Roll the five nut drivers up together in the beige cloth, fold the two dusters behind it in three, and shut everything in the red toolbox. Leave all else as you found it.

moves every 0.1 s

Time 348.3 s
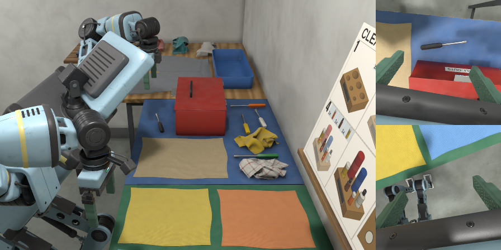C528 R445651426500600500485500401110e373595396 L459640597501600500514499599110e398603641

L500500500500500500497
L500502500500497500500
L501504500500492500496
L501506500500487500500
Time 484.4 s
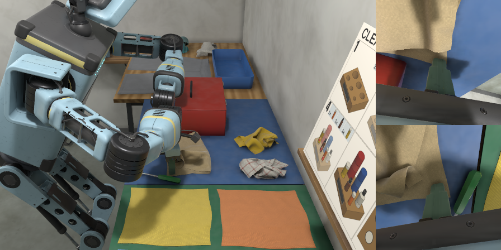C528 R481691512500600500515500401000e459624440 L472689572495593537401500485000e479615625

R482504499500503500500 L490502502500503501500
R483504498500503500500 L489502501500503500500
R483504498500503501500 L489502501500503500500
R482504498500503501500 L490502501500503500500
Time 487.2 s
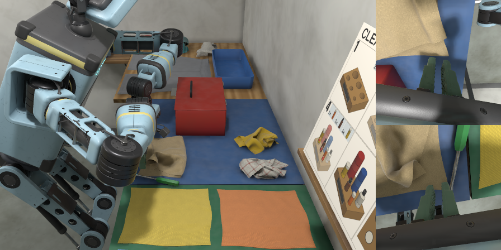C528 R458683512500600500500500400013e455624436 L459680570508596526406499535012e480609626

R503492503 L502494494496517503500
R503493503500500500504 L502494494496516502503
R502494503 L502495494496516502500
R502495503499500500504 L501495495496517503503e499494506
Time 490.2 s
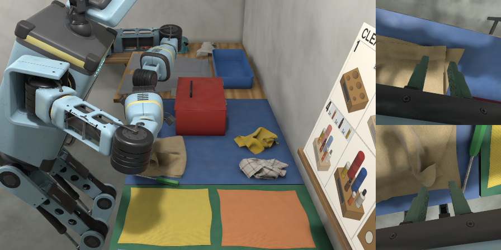C528 R463677520500600500500500400035e462621443 L459677560500600500501500600031e479608633

R506512501 L495515495
R506513501 L495516495
R506514501 L495516496
R504515501 L497513498
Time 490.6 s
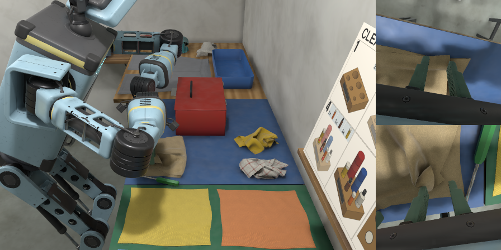C528 R465683520500600500500500400035e461624444 L457684558500600500501500600031e479612630

R501514500 L499510499
R500512500 L500509500
R500510500 L500507500
R500508500 L500505500
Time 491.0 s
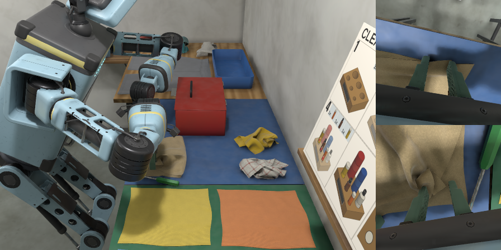C528 R466688520500600500500500400035e461627444 L457688558500600500501500600031e479615629

R500506500 L500504500
L500502500500500500497
R500501501 L500501500500500500509
hold
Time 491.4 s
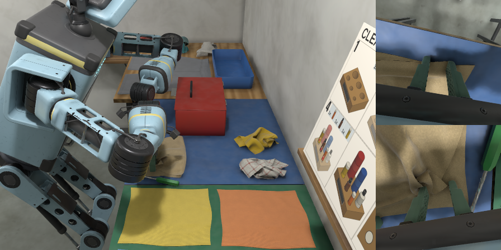C528 R466690520500600500500500400035e461628444 L457689558500600500501500600030e479616629

hold
R500500500500500500497
hold
hold
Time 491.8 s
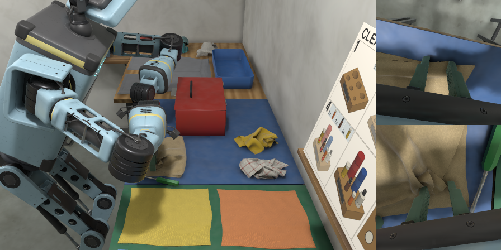C528 R466690520500600500500500400032e461628444 L457689558500600500501500600030e479616629

hold
R500500500500500500490 L500501500500500500494
R500500500500500500490 L500501500500500500490
R500500500500500500497
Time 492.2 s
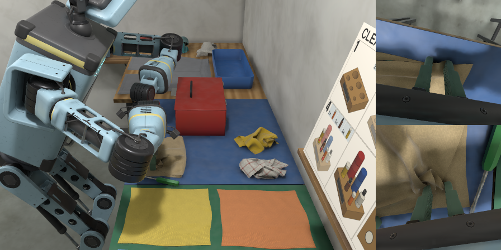C528 R466690520500600500500500400019e461628444 L457689558500600500501500600020e479616629

hold
hold
R500500499500500500495 L500501499500500500493
hold
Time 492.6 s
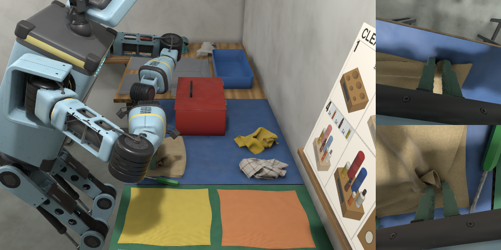C528 R466690520500600500500500400014e461628444 L457689558500600500501500600013e479616629

hold
hold
R500500500500500500496 L500501500500500500497
L500501500500500500506
L500501500500500500490
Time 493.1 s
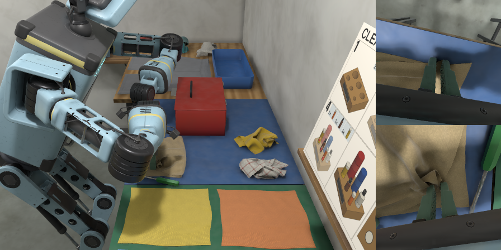C528 R466690520500600500500500400010e460628444 L457689558500600500501500600009e479616629

hold
L500501500500500501508
hold
hold
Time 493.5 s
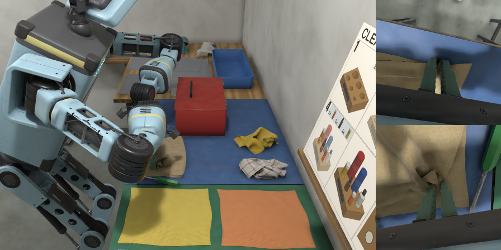C528 R466690520500600500500500400010e460628444 L457689558500600500500500600010e479616629

hold
R500500500500500500497 L500501501500500500497
R500501500500500500497
hold
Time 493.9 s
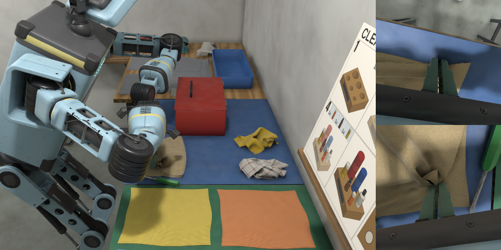C528 R466690520500600500500500400005e460628444 L457689558500600500500500600004e479616629

hold
R500500500500500500495 L500501500500500500495
hold
hold
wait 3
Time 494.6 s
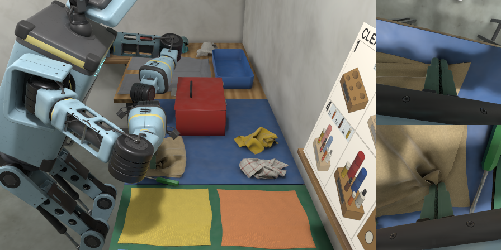C528 R465690520500600500500500400003e460628444 L457689558500600500501500600002e479616629

R501497500 L500498500
R502493500 L501494500
R503491500 L502492500
R502490499 L503491501
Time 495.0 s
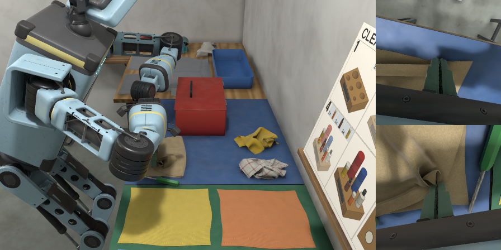C528 R466687520500600500500500400003e461627444 L457687558500600500501500600002e479615630

R502491499e502491500 L502492501
R502492500 L502492501
R502493500 L502494500
R501494499 L501495500
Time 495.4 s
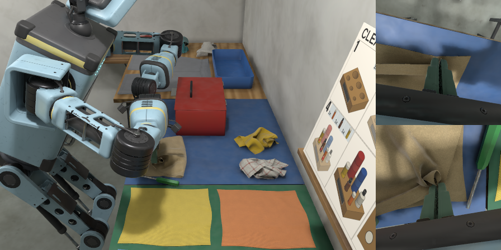C528 R467683520500600500500500400003e462624444 L458684558500600500501500600002e479613630

R501496499
L500499501
hold
hold
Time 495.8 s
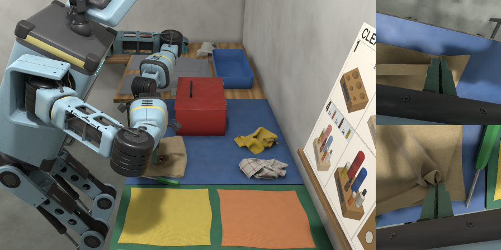C528 R467683520500600500500500400003e462623444 L458683558500600500501500600002e479612630

R502497499 L504495500
R504492498 L508489500
R505489498 L511485501
R506488498 L512484501e500486504
